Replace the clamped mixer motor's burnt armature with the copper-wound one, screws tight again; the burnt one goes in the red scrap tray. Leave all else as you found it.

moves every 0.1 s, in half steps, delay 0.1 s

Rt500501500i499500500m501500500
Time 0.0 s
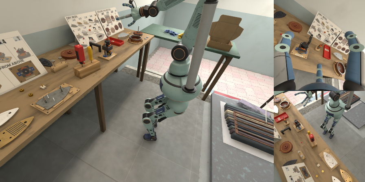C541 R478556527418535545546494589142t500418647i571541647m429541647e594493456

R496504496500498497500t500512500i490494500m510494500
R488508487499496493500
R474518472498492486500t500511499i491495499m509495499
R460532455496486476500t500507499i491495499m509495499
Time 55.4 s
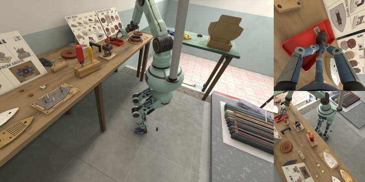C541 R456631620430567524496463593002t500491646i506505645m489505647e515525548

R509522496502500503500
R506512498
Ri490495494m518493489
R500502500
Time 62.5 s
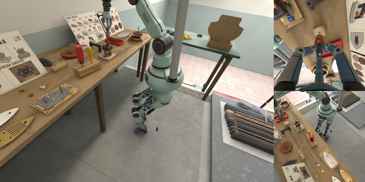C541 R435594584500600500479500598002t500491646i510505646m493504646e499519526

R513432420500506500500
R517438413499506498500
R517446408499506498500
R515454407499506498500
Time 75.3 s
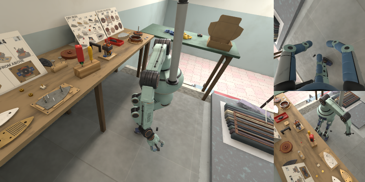C541 R564742370551586501415551513045t500469647i527515647m473515647e528606400

R500546500e497548502
R500544500e497546502
R498538501e496540501
R498538501e496540501
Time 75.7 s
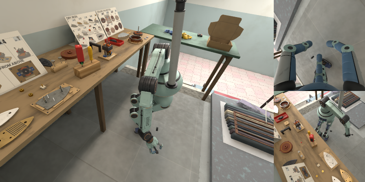C541 R564752370551586501415551513045t500469647i527515647m473515647e528616401

R500538500e496540501
R500540500e496542501
R500540500e496542501
R499534498e494536499
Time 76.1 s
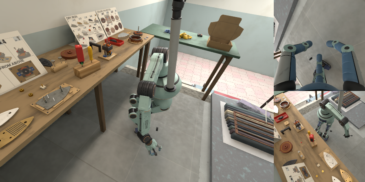C541 R564762370551586501415551513045t500469647i527515647m473515647e527627401

R499536498e493538500
R500538500e492538498
R500540500e492542498
R500544500e492546498
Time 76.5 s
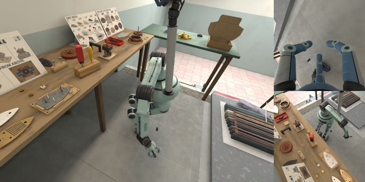C541 R564771370551586501415551513045t500469647i527515647m473515647e525636401

R499542498e492544498
R497542499e492544498
R498540501e492542498
R501540502e494542499
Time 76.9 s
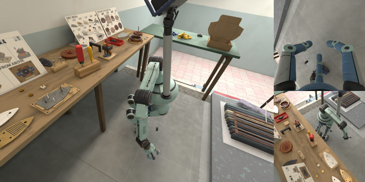C541 R563779370551586501415551513045t500469647i527515647m473515647e524643401

R500536500e496536498
R500528500e496528498
R500518500e496518498
R500508500
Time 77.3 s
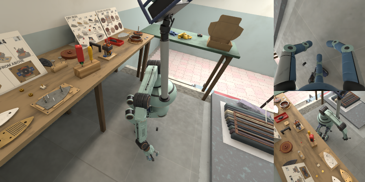C541 R563786370551586501415551513045t500469647i527515647m473515647e523650400

hold
hold
hold
R501502502t500499500i501501500m499501500
R502502506497492499500t500497500i503502500m497502500
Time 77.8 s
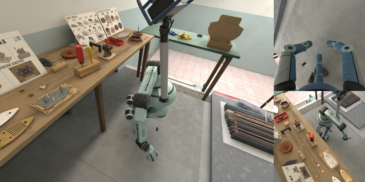C541 R563786370551586501415551513045t500469647i527515647m473515647e523651400

R505504514494482502500
R510508525488466501500
R515512536483450500500
R516514545480440499500
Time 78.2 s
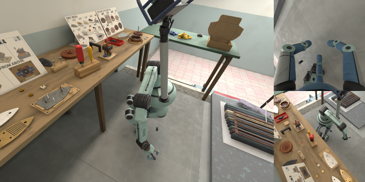C541 R565787373551586504414551498051t500466647i529517647m471517647e523652400

R518514551477434499500
R518514551478432496500
R519514548479434495500
R519514548478434493500
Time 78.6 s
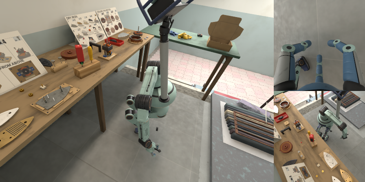C541 R568790384548587513428548450052t500466647i530517647m470517647e526653399

R520514550480434492500
R518516551480432489500
R518516551482432488500
R520514550483434485500
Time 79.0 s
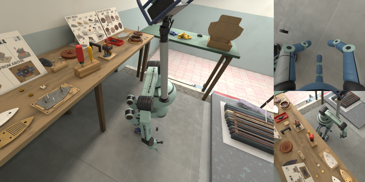C541 R572793395544587523466540415052t500466647i530517647m470517647e530655399

R520514550483434483500
R518514551485434481500
R517514549485434481500
R520516550484434477500
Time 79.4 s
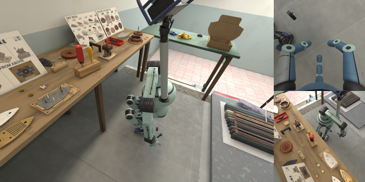C541 R577797407540585535524527407052t500466647i530517647m470517647e535660399

R519514548486436476500
R518514551487436475500
R520516554486438473500
R522520560487444475500
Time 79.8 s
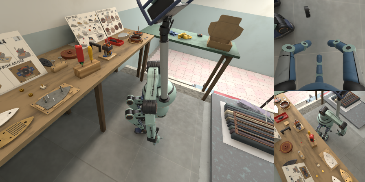C541 R581800419536582544569508428052t500466647i530517647m470517647e540664400

R522524570488452476500
R521526568492464481500
R520524564494476487500
R518522561494484492500
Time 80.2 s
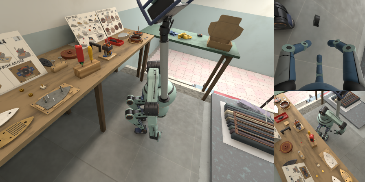C541 R585804432534580549588492452052t500466647i530517647m470517647e543669401

R517520559495488493500
R514520556495490493500
R513520554495490493500
R512516542497492495500
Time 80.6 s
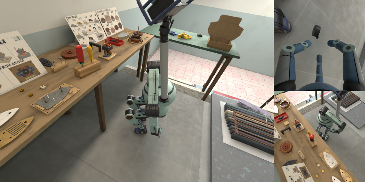C541 R589809445534580550592485463052t500466647i530517647m470517647e546675403

R509512530498496497500
R504506517499498498500
hold
hold
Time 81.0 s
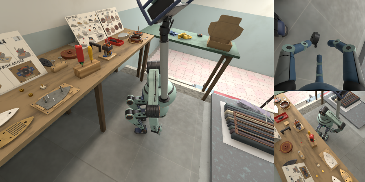C541 R591812452534580550592481467052t500466647i530517647m470517647e547679405

hold
R498508504
R497516509498502501500
R499518513
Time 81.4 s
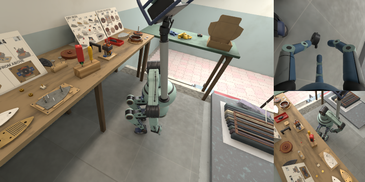C541 R591813453534580550592481467052t500466647i530517647m470517647e547679405

R502520513
R503520515
R502520513
R501518512
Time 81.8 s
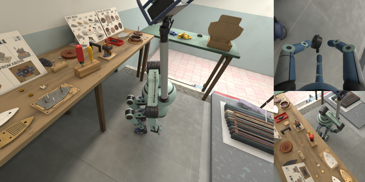C541 R591817456534580549592482466052t500466647i530517647m470517647e547684408

R501514509
R502508506
hold
hold
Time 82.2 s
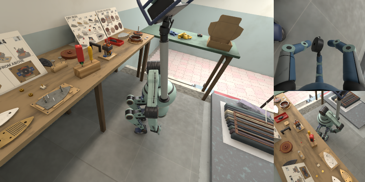C541 R591820458534580549592482466052t500466647i530517647m470517647e547687409

Rt500506500i494497500m506497500
Rt500512500i489494500m511494500
Rt500512500i489494500m511494500
Rt500512500i489493500m511493500
Rt500503499i496497498m504497498
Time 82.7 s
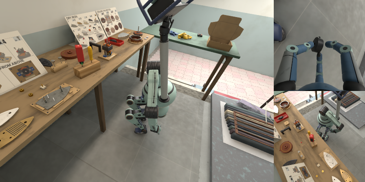C541 R591820458534580549592482466033t500476647i522513647m479513647e547687409

Rt500505497i493496496m507496496
Rt500507496i492495495m508495495
Rm506496497
Ri494495497m505496497
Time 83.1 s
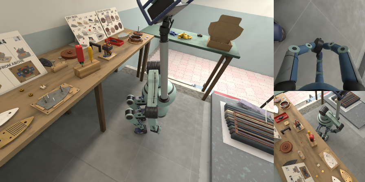C541 R591820458534580549592482466021t500479646i515510645m486510645e547687409

Rm503497499
Rt500507498
Rt500508497i497495498m503497499
R498494494501500502500t500508497i497495498m503496498
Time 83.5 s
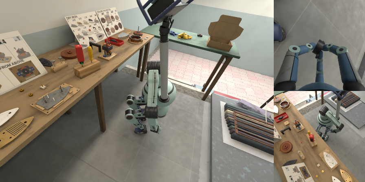C541 R591820458534580549592482466014t500480646i510508643m490508643e547687409

R496488488502500503500t500509496i496495498m504496498
R494482485501500504500
R491480480501498504500m503495498
R478486469498496508500
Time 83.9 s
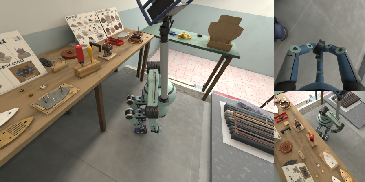C541 R590817455532581550593484466010t500481646i508507642m493507642e548683407

R465492461496496512500
R458496456496494515500
R452498455497492517500
R450498452497492517500
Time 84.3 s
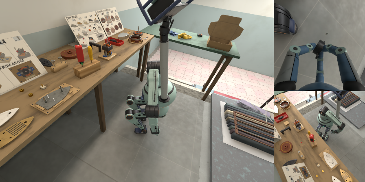C541 R582815446522584549595492470010t500481646i508507642m493507642e546678405

R449498450495494518500
R446496450495494518500
R445494453495492518500t500509497i497495498
R443488452495492518500
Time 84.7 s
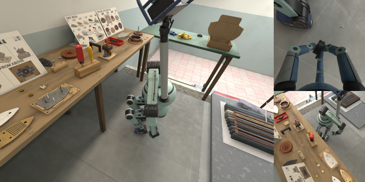C541 R570815436510588547597503475010t500481646i508507642m493507642e543675403

R441484453496494519500
R439480455495494521500
R436476454494494519500
R435472455494494519500
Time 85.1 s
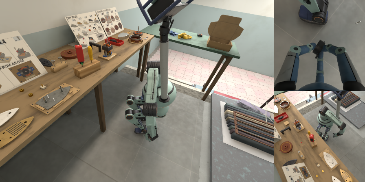C541 R558812427497590544597514479010t500482646i508507643m493507642e540671402

R434470458496494519500
R433468456496494519500t500509496i497494497m501495499
R433468456495494521500
R434468458495494521500
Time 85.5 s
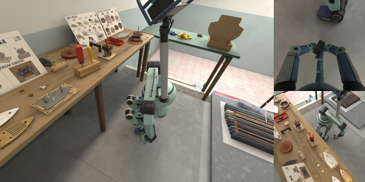C541 R543805417483590540595526482010t500482646i508507643m493507642e536664400

R432468457494494519500
R433468459495494518500
R434468458495496521500
R434468458495496521500
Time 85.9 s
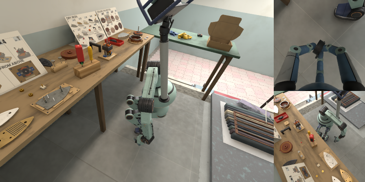C541 R526798406468588535591539485010t500482646i508507643m493507643e530658399

R433468456495494521500
R434468458496494519500
R434468458495496518500
R437470458495496518500
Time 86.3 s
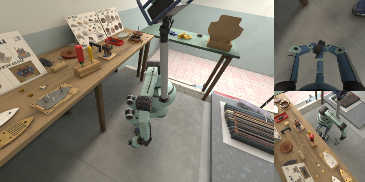C541 R511790397454583531584552486010t500482646i508507643m493507643e526654400

R439472462495496518500m500495499
R456478472497496514500
R473486482497496509500
R487494492499498506500
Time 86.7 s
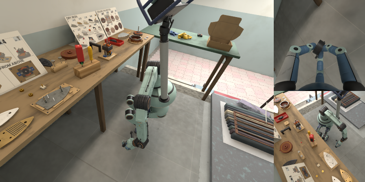C541 R500785390445579528579560487010t500482646i508507643m493507643e524654400

R496498498
hold
hold
hold
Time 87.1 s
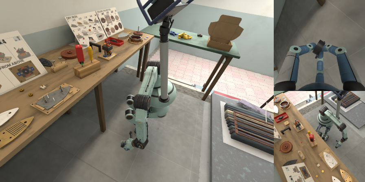C541 R498784389443578527578561487010t500482646i508507643m493507643e524654400

R500498500
R500490500e500490500
R502480499e503480501
R502470499e503468501
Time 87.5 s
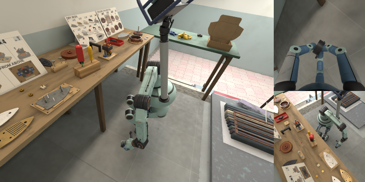C541 R498784389443578527578561487010t500482646i508507643m493507643e524653400

R501458502t500510496i497493497m499495500e503458501
R498448501e504448499
R500446500e506446501
R500454500e507454500
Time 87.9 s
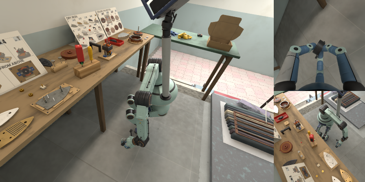C541 R498774389443578527578561487010t500482646i508507643m493507643e525644400

R500460500e507460503
R498460501e507460503
R498454501e506454501
R500458500e507458500
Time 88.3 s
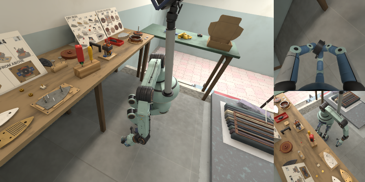C541 R498765389443578527578561487010t500482646i508507643m493507643e526634400

R500460500e507460500
R500460500e506460501
R500462500e506462501
R500462500e506462501
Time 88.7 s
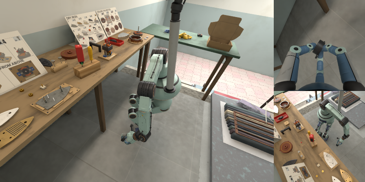C541 R498755389443578527578561487010t500482646i508507643m493507643e527624400

R497458499e504458499
R499456498e504456499
R500454500e503454498
R500460500t501510495m498495500e503458498
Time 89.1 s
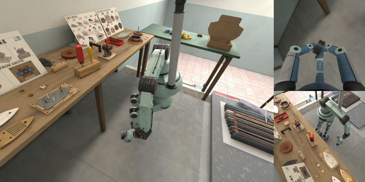C541 R498746389443578527578561487010t500482646i508507643m493507643e528615401

R500462500e502462499
R500462500e502462499
R500464500e503464498
R502472499e504472499
